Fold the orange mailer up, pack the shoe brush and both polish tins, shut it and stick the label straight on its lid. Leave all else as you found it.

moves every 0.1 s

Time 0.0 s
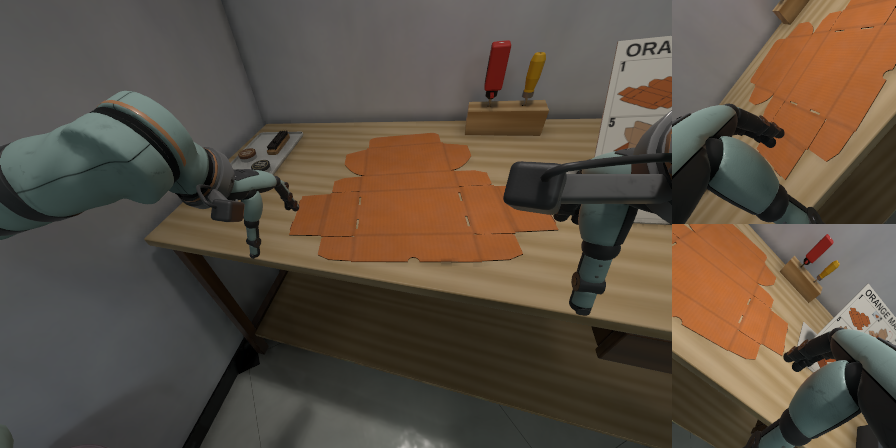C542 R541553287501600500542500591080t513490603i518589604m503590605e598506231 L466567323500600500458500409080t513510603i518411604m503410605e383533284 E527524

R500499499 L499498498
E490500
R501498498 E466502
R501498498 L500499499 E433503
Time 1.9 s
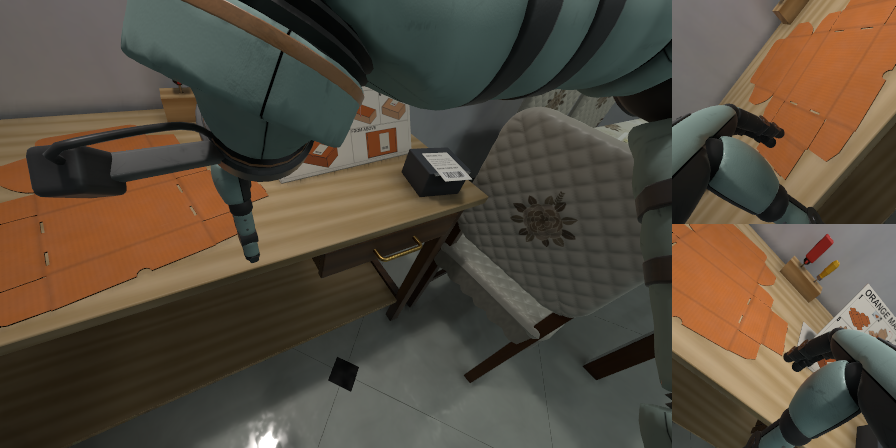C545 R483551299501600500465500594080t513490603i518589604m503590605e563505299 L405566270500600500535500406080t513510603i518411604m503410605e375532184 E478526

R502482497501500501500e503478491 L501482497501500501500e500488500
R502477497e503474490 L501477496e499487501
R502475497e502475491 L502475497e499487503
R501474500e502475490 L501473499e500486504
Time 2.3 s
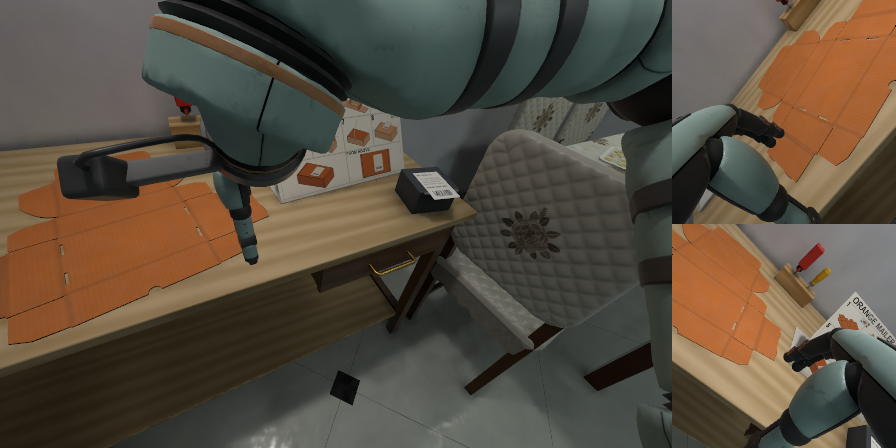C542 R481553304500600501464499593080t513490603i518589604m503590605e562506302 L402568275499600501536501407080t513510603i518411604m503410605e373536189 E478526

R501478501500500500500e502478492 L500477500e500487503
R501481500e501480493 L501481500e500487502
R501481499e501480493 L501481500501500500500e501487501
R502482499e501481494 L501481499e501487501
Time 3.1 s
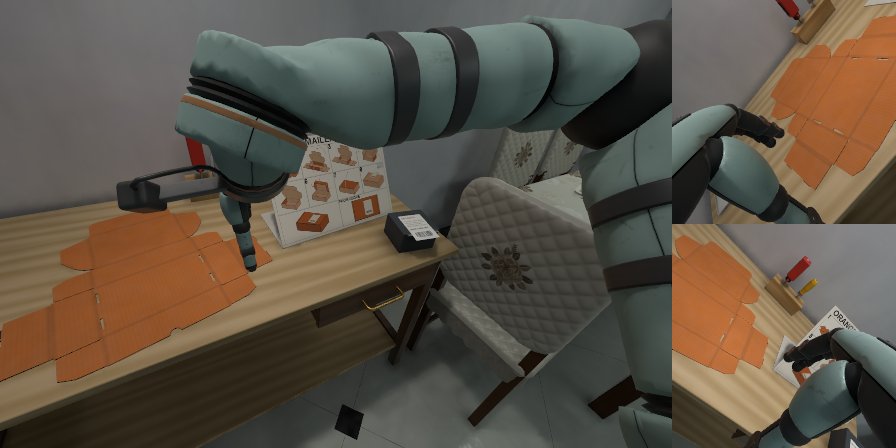C537 R475559317500600501463499593080t513490603i518589604m503590605e558509307 L397574287499600501536501407080t513510603i518411604m503410605e370545200 E478526

R501480500e500480494 L501480500e502482502
R502481500e500480494 L501480500e502483501
R501478500e501478493 L501478500e502481502
R501480500e500480494 L501480499e502482501
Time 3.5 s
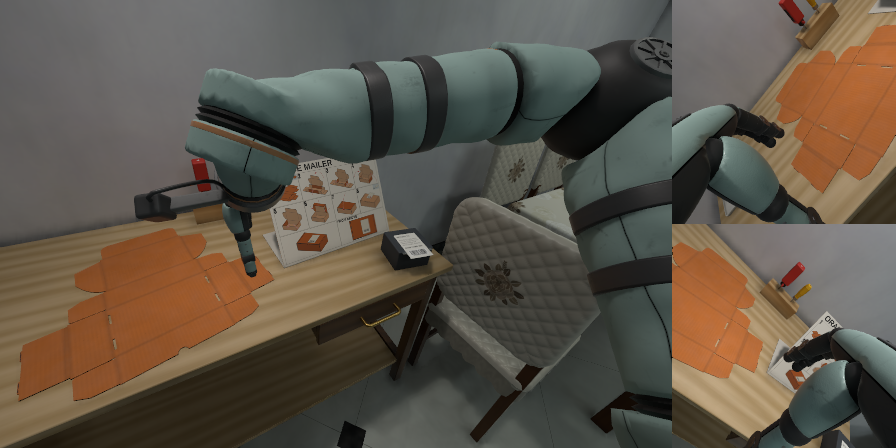C534 R473562323500600501463499593080t513490603i518589604m503590605e556510310 L395576293500600501537501407080t513510603i518411604m503410605e369547205 E478526

R502482500e500482495 L502482499e502484501
R501481500e500482495 L501481500500500500500e502483502
R501482500e499482495 L501481500e502483502
R501482500e499482496 L501482500e502483502
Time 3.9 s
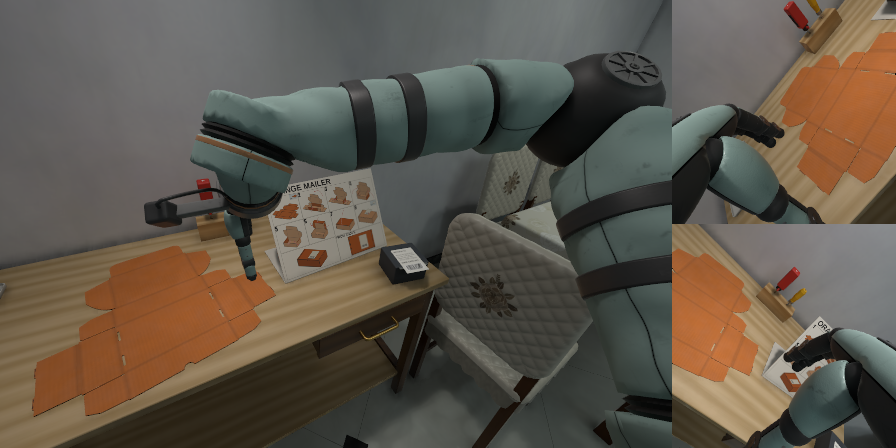C532 R471564328500600501463499593080t513490603i518589604m503590605e554511312 L393578297500600501537501407080t513510603i518411604m503410605e368548209 E478526

R501482500500500500500e499481496 L501482500499500500500e502482501
R501485500e499481496 L501484500e502482501
R502491500499500500500e499487498 L502490500e502487501
Re499494499 Le501494501
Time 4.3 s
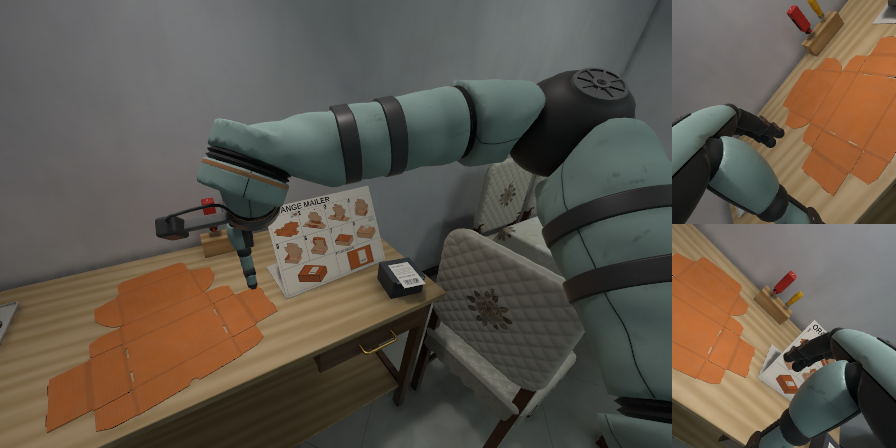C531 R469568332501600501463500593080t513490603i518589604m503590605e552513315 L391582302500600500537500407080t513510603i518411604m503410605e368551214 E478526

hold
L500498500
R501497500
hold
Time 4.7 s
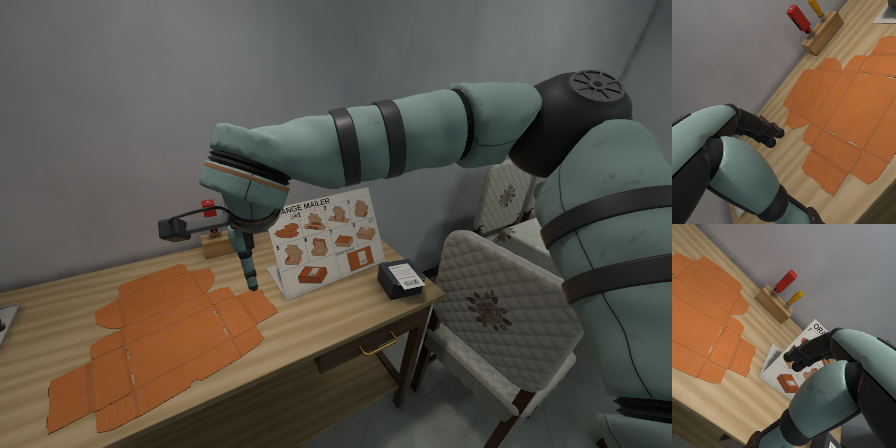C531 R469568333501600500463500593080t513490603i518589604m503590605e552513314 L391583302500600500537500407080t513510603i518411604m503410605e368550213 E478526

hold
Lm500503500
Li498500500m500520498
Li496500500m500543484
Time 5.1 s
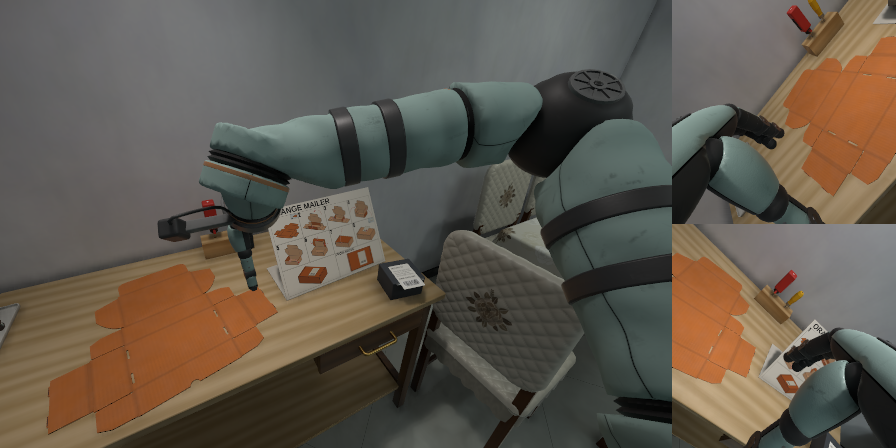C531 R469568333501600500463500593080t513490603i518589604m503590605e552513315 L391583302500600500537500407080t513510603i517411604m503417605e368550213 E478526

Li496500500m501546463
Li497500500m502529463
Lm501511477
hold
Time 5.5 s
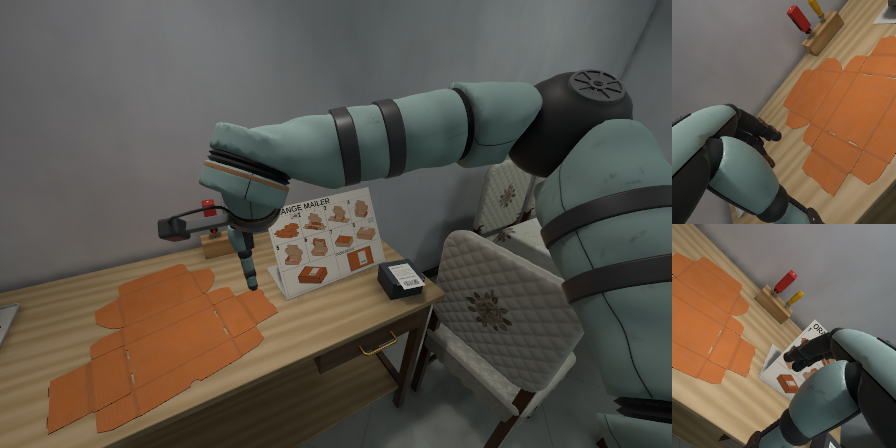C531 R469568332501600500463500593080t513490603i518589604m503590605e552513315 L391583302500600500537500407061t513511603i513411604m505462567e368550213 E478526

Lm500501495
hold
B504502500
B513505501
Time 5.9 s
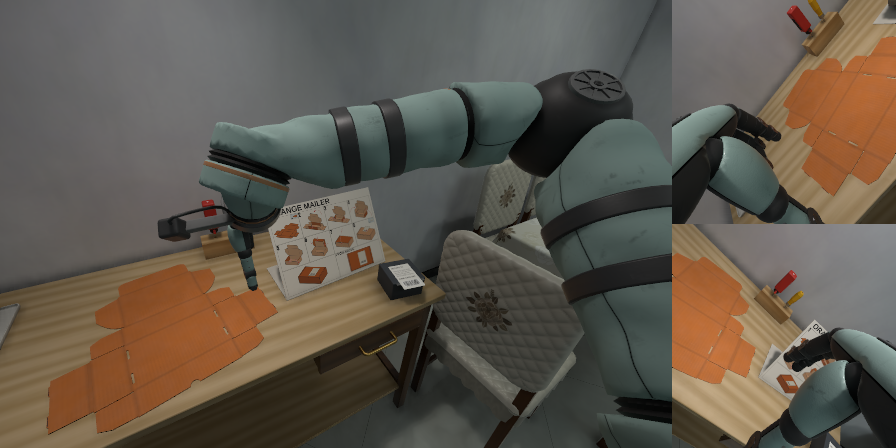C530 R469568333500600500463500593080t513490603i518589604m503590605e551513315 L391582302500600500537500407061t513511603i513411604m505463562e367550214 E478526

B524509503
B534514504
B543518504
B550520504
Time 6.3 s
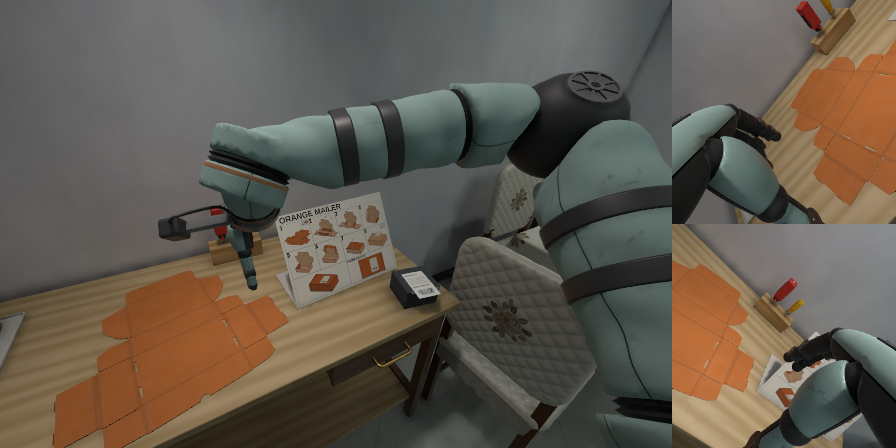C530 R468568333500600500463500593080t513490603i518589604m503590605e551513316 L390582302500600500537500407061t513511603i513411604m505463562e366551215 E478526

B555522505
B559524506
B561525506
B559524506
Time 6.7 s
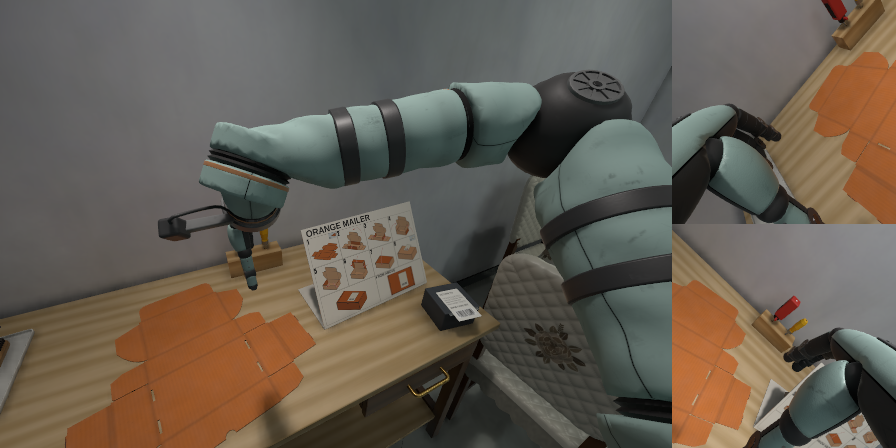C531 R469568333501600500463500593080t513490603i518589604m503590605e552513315 L391583302500600500537500407061t513511603i513411604m505463562e368550213 E478526

B557523506
B552521505
B545519504
B537515504
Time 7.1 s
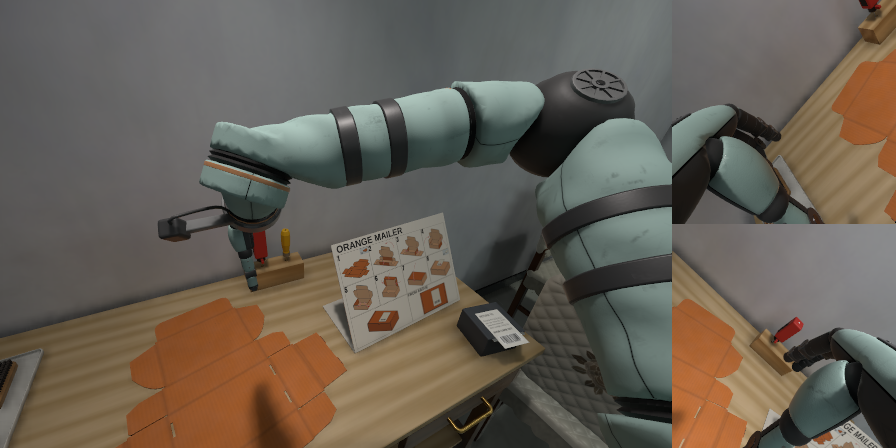C531 R469568332501600500463500593080t513490603i518589604m503590605e553513313 L391583301500600500537500407061t513511603i513411604m505463562e369550212 E478526

B527511503
B517507501
hold
hold
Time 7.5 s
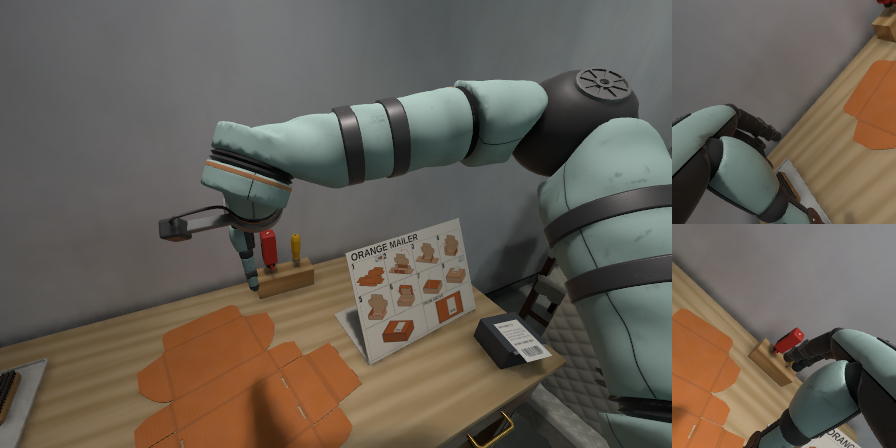C531 R470568332501600500463500593080t513490603i518589604m503590605e554513313 L392583301500600500537500407061t513511603i513411604m505463562e369550211 E478526

B500500500
E510510
E535534
E565563
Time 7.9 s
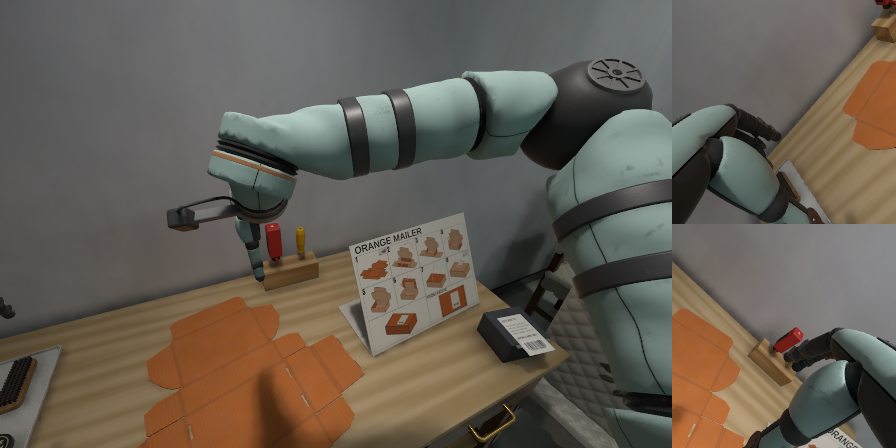C533 R473567334501600500467500594080t513490603i518589604m503590605e555512313 L394581307500600500533500406061t513511603i513411604m505463562e367549220 E481529

E587584
E590587
E572569
hold
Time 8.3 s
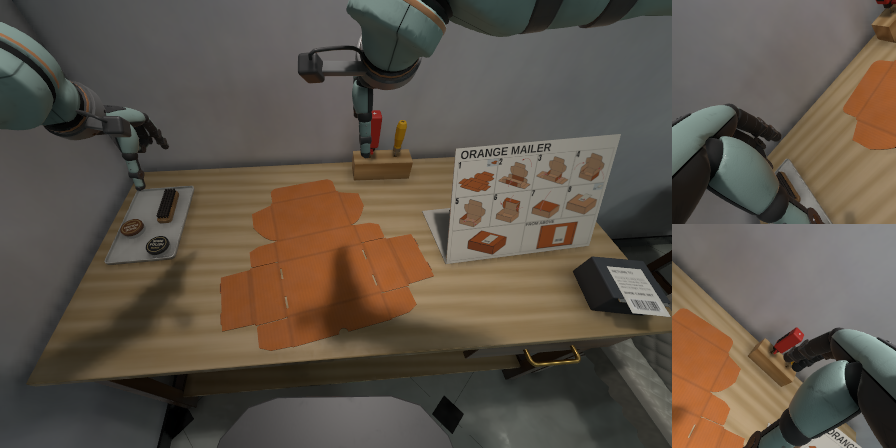C553 R513559339501600500502500600080t513490603i518589604m503590605e583504290 L429573342500600500497500400061t513511603i513411604m505463562e374541269 E501548

hold
hold
hold
hold
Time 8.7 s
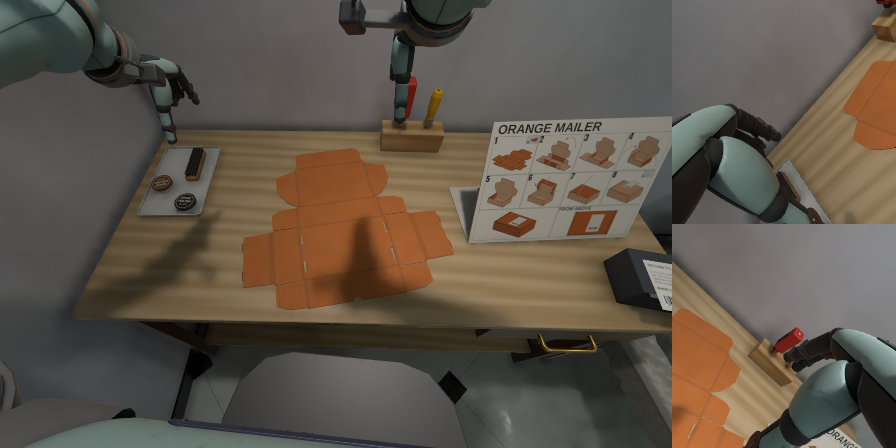C557 R521558339501600500509500600080t513490603i518589604m503590605e587503285 L437572347500600500491500400061t513511603i513411604m505463562e377540278 E505552

hold
hold
hold
R498500499499501503500
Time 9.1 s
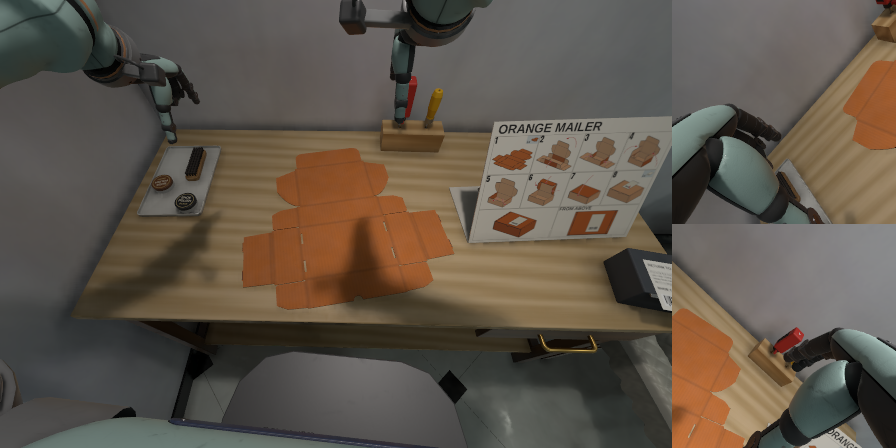C557 R521558339501600500509500600080t513490603i518589604m503590605e587503285 L437572347500600500491500400061t513511603i513411604m505463562e377540279 E505552

R493502499498502507500e499504503
R486504499496504512500e499505504
R480505499494506518500e498509507
R473506499492508523500e500512508
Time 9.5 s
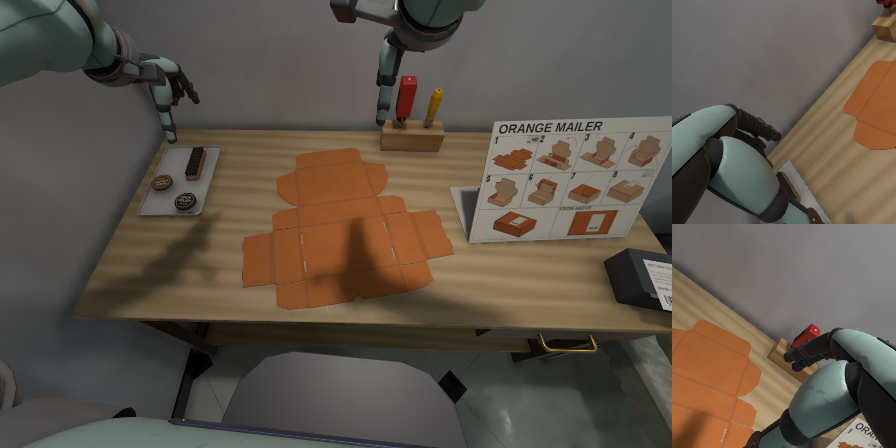C557 R514560339483598494514508599080t513490603i518589604m503590605e586505287 L437572347500600500491500400061t513511603i513411604m505463562e377540278 E505552

R468505499489510529500e499514509
R463502499486514534500e500517510
R459498501482518539500e499521512
R458492503477521544500e499523512
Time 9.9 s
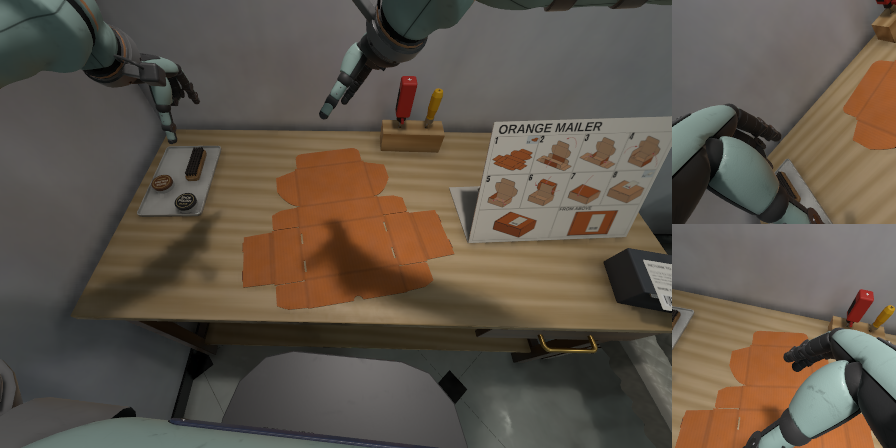C557 R496561339437576484523538590080t513490603i518589604m503590605e585512292 L437572347500600500491500400061t513511603i513411604m505463562e377540278 E505552

R458485506470524549500e500527512
R461481509462527552500e500533513
R469483508456525551500e500535513
R477490505454521545500e499536511
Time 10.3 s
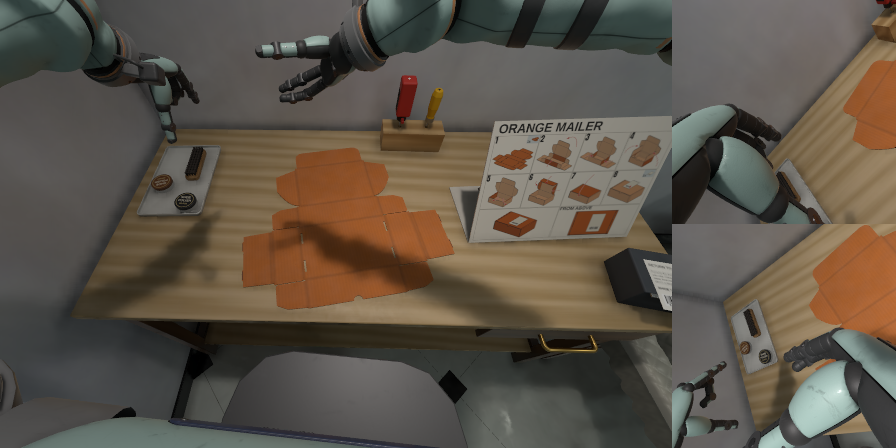C557 R477552343400505495502589546080t513490603i518589604m503590605e584524297 L437572347500600500491500400061t513511603i513411604m505463562e377540278 E505552

R485497504454518538500e499536509
R491503506455516534500e500537507
R496508512454518532500e498536506
R501515517453520530500e498536504
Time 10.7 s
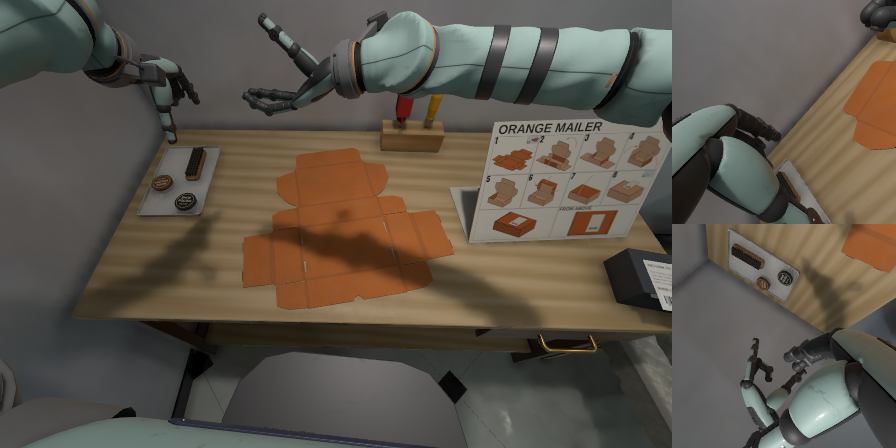C557 R472552348414463535457589486080t513490603i518589604m503590605e584538300 L437572347500600500491500400061t513511603i513411604m505463562e377540278 E505552

R506522520452521527500e499536502
R509530519452521523500
R510538516451520520500
R511545511451520517500e498532498
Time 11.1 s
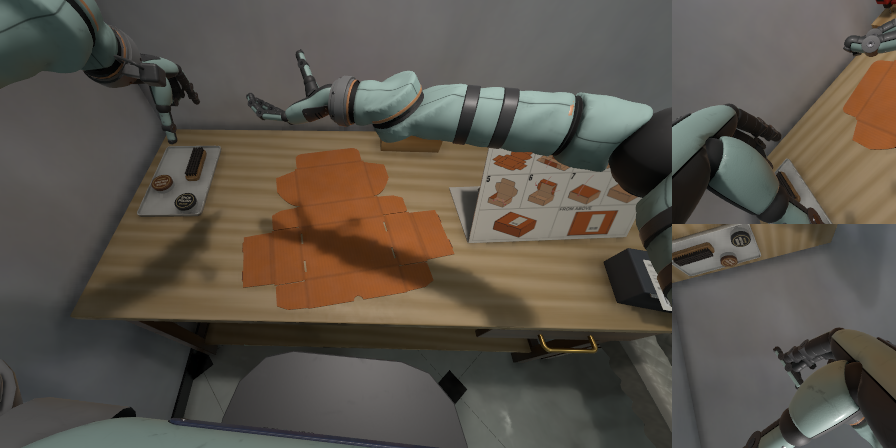C557 R476566358444482581421542455080t513490603i518589604m503590605e583552300 L437572347500600500491500400061t513511603i513411604m505463562e377540278 E505552

R511550504452519514500e498532496
R514556499451519512500e499531495
R520560500448521512500e500531493
R532566503444527513500e503534489
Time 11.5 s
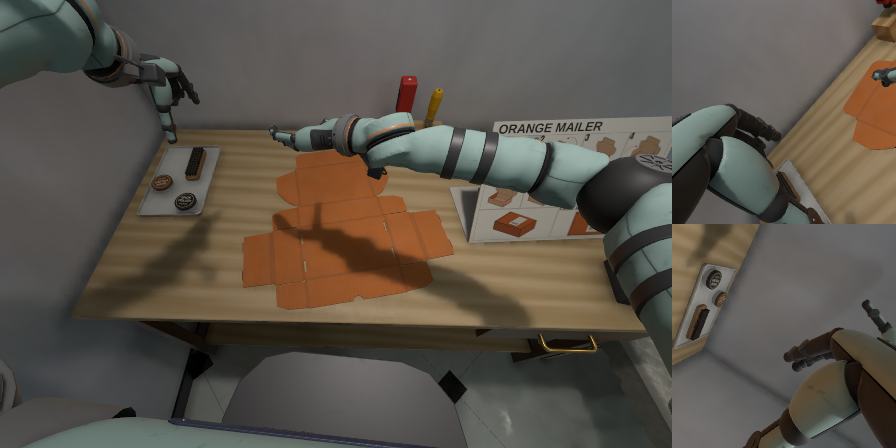C557 R483593361470540586405494470080t513490603i518589604m503590605e583566298 L437572347500600500491500400061t513511603i513411604m505463562e377540278 E505552

R543570503440533515500e506536485
R549572498440536516500e507536482
R547567490443535515500e507534480
R541557482449531514500e506530481
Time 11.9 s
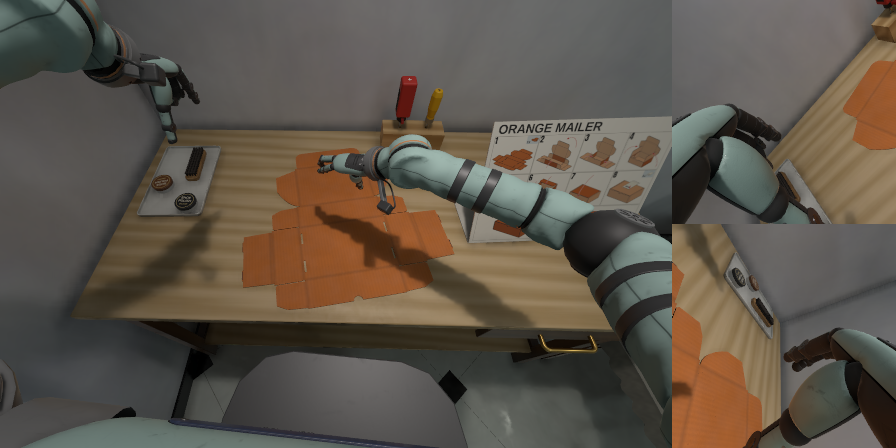C557 R503626358486593533412473538080t513490603i518589604m503590605e586582290 L437572347500600500491500400061t513511603i513411604m505463562e376540278 E505552

R534547478457527512500e505525482
R526536479465522509500e503520485
R519527482473517507500e502515488
R513518486481512505500e501510492
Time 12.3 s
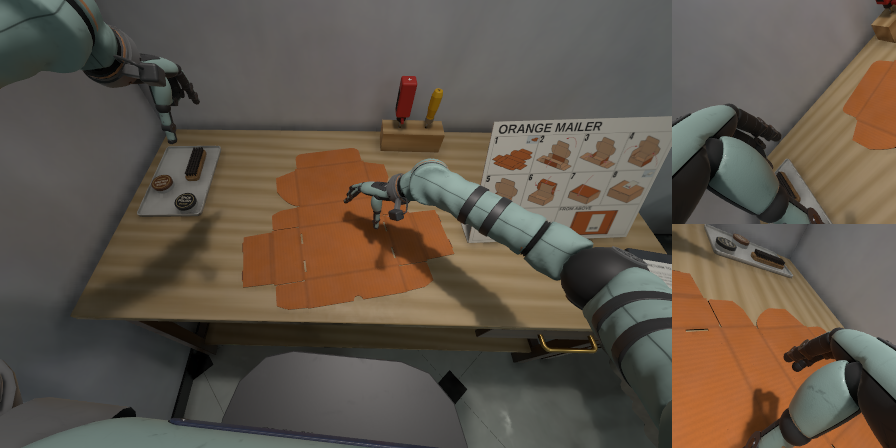C557 R515643348474595485435494575080t513490603i518589604m503590605e589591283 L437572347500600500491500400061t513511603i513411604m505463562e376540278 E505552

R507508491489507503500e500505496
R503502496
hold
R501498499500500500500
hold
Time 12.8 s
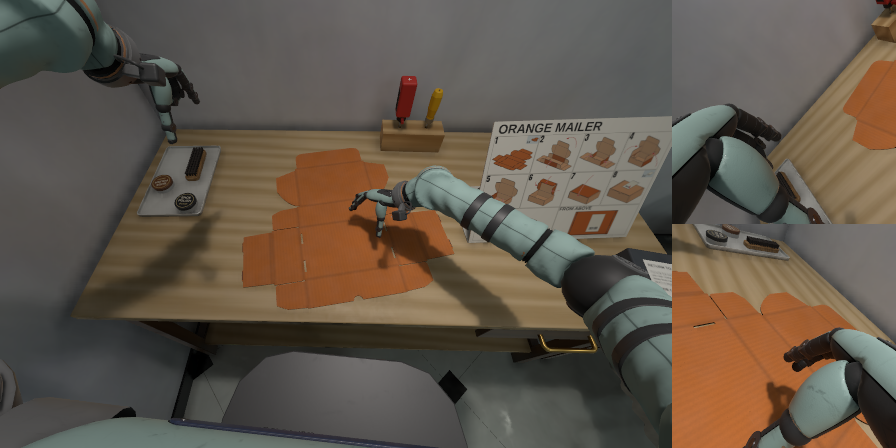C557 R516646346470593477440500580080t513490603i518589604m503590605e589593281 L437572347500600500491500400061t513511603i513411604m505463562e377540278 E505552

L502500498t500498501i500502501
L513513490501501500500t500493501i500507501
L526528481501502500500t500490498i500511496
L531534477501503500500t500488494i500512492
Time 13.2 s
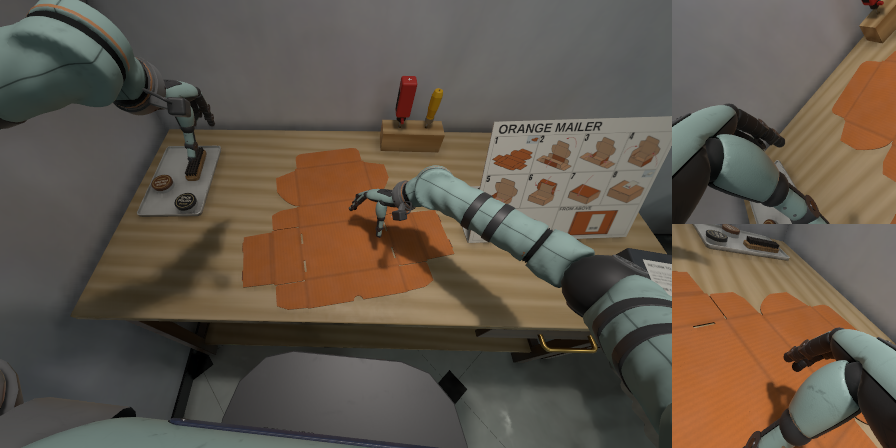C557 R516646346470593477440500580080t513490603i518589604m503590605e589593281 L444581342500600501489501401048t512504603i513422605m505463562e377543280 E505552

L533535477502503500500i500509488
L533536477502502499500i500509489
L533536477501503499500t497502492i500503494
R500499499 L532536477501503500500i500503497
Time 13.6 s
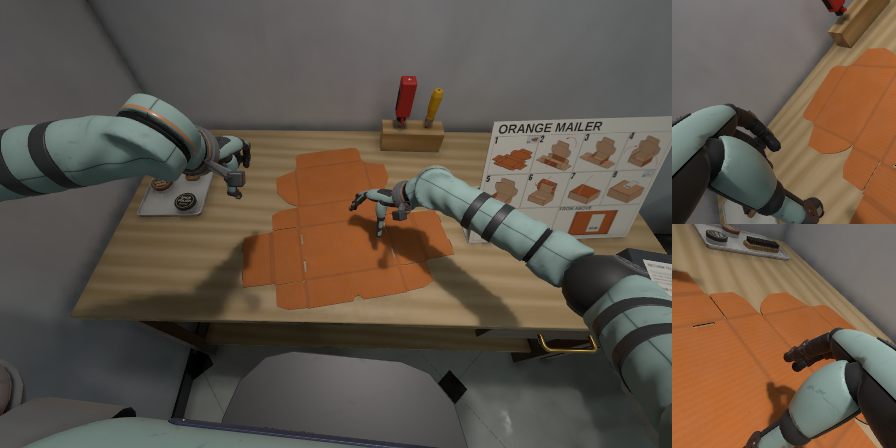C557 R516646346470593477440500580080t513490603i518589604m503590605e589593281 L458597333500600504485504401032t514492601i513432592m505463562e381554286 E505552

L532536477501503500500t499501488i500502499
L532535477502503499500t499499493
L532536477502502499500t499497495i500502500
L532536477501502500500t500496497
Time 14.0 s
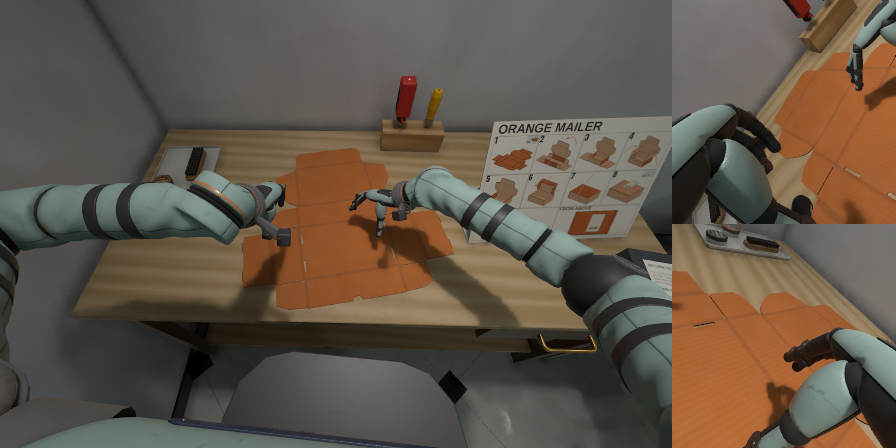C557 R516646346470593477440500580080t513490603i518589604m503590605e589593281 L472614323501600506481506402030t513491591i513434591m505463562e391570292 E505552

L532535477501503500500t500499500i500501500
L532535477502503499500t500495500i501506499m500500499
L532536477502503499500t500498500i500501500m501500500
R500498499 L532536476502503500500i500499500
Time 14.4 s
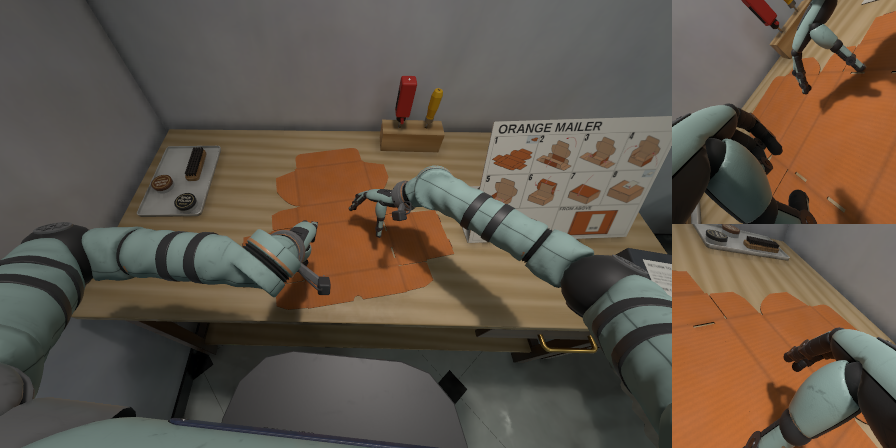C557 R516646346470593477440500580080t513490603i518589604m503590605e589593281 L486630313502600508477508403024t513487591i514437591m505463562e404588292 E505552

L531536476502503500500m500500501e530531493
L531536477i500498500e529526493
L530534479501502499500e528523492
L519521485501502499500e518513495
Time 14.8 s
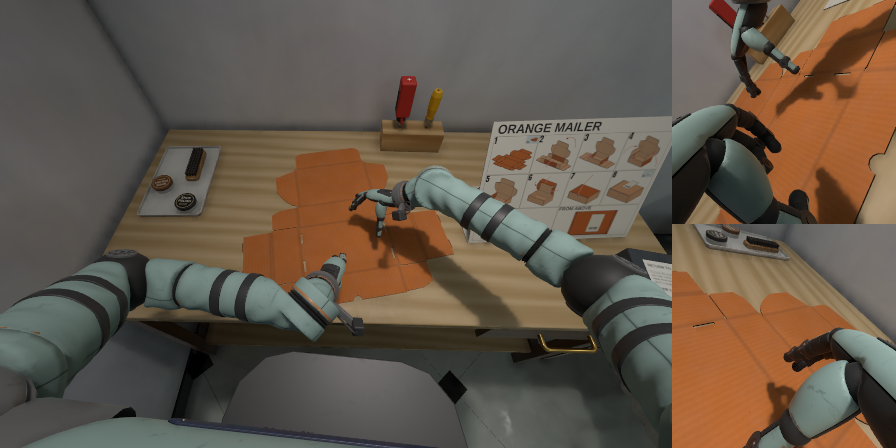C557 R516646346470593477440500580080t513490603i518589604m503590605e589593281 L499646304502599510474510404026t513487591i513434591m505463563e417601288 E505552

L506506494e505503499
hold
hold
hold
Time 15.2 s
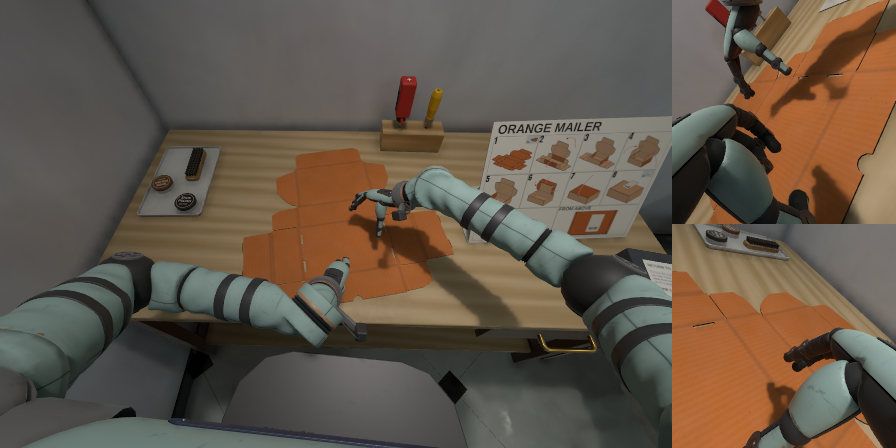C557 R516646346470593477440500580080t513490603i518589604m503590605e589593281 L500646304503599510474511404026t513487591i513434591m505463563e418602288 E505552

hold
L500498499
R500497498 L500497499
hold
hold
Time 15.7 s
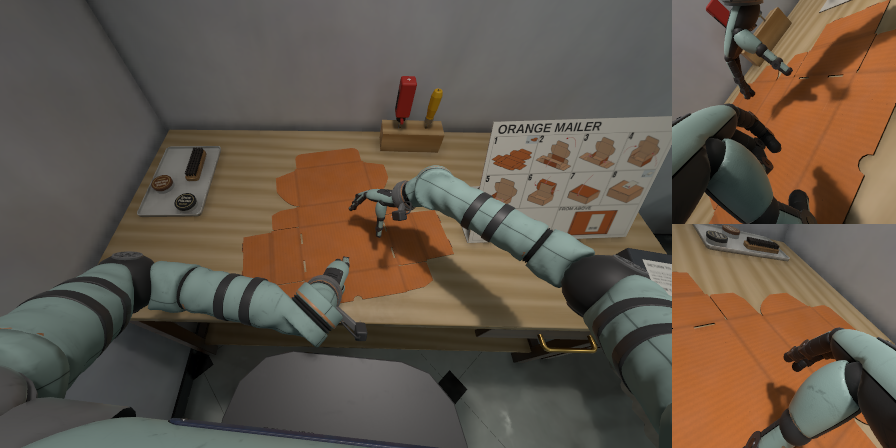C557 R516646346470593477440500580080t513490603i518589604m503590605e589593281 L500646304503599510474511404026t513487591i513434591m505463563e418602288 E505552

hold
R499518499 L499508500
R498536498 L498517500
R498533498 L500520499
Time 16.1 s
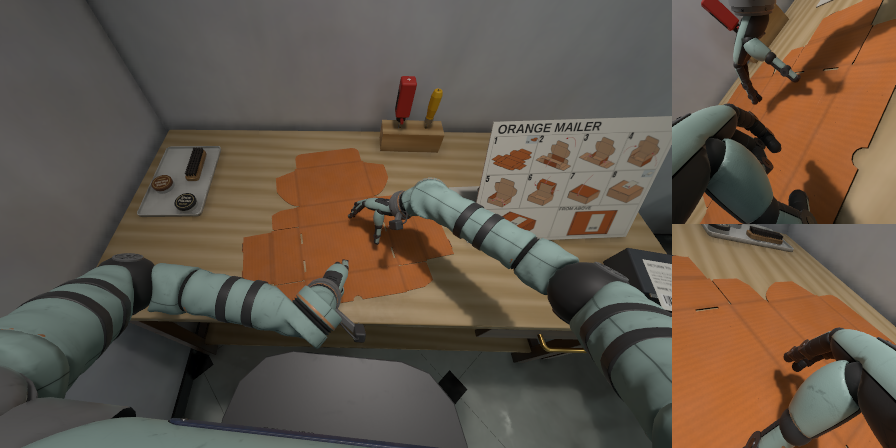C557 R516656345470593477440500580080t513490603i518589604m503590605e586596280 L500651304503599510474511404026t513487591i513434591m505463563e418602287 E505552

R499521499 L503519496
R500515498 L508518494e510505499
R500512498 L510515493
R500510498 L507508495
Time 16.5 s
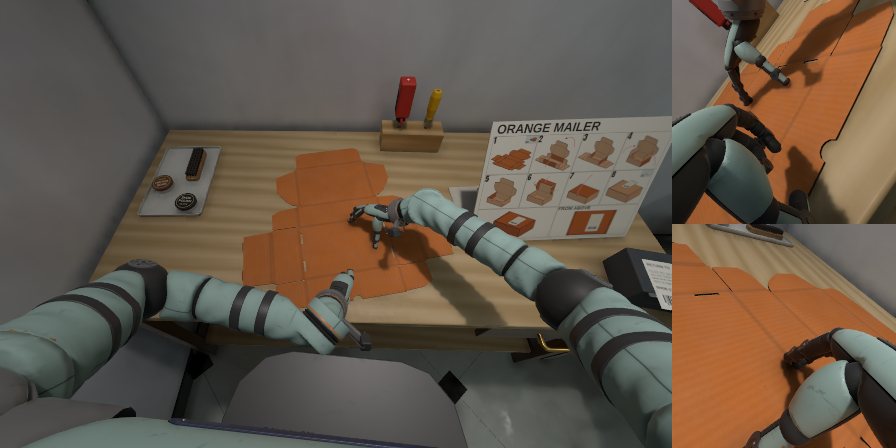C557 R516660347468593479440497580080t513490603i518589604m506590604e582599280 L503659302502599511474511404026t513487591i513434591m505463563e422605287 E505552

hold
Rm497499502
hold
Rm496499503
hold
